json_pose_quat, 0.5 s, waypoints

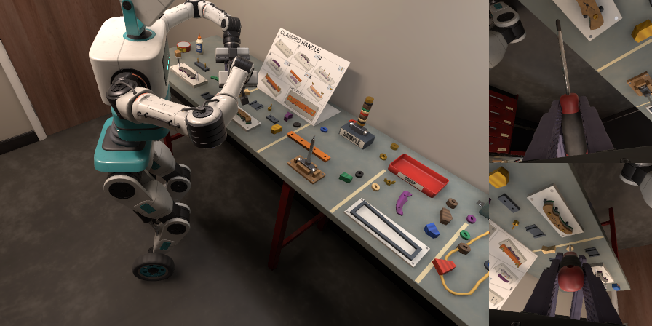R 384 13 218, -1 71 -71, -100 -1 0, 33. L 384 43 187, 1 -66 -75, 100 0 0, 28. Base. Camera 277 -1073 889, 11 71 -70, 99 -10 5
{"right": {"position": [0.384, 0.013, 0.218], "rotation": [0.268, -0.655, 0.652, 0.272], "gripper": 0.033}, "left": {"position": [0.384, 0.043, 0.187], "rotation": [0.250, 0.661, 0.663, -0.247], "gripper": 0.028}, "base": [0.000, 0.000, 0.000]}

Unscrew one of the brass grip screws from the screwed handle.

{"right": {"rotation": [0.270, -0.654, 0.653, 0.271], "gripper": 0.000}, "left": {"position": [0.382, 0.042, 0.188], "rotation": [0.250, 0.663, 0.661, -0.248], "gripper": 0.000}, "base": [0.000, 0.000, 0.111]}
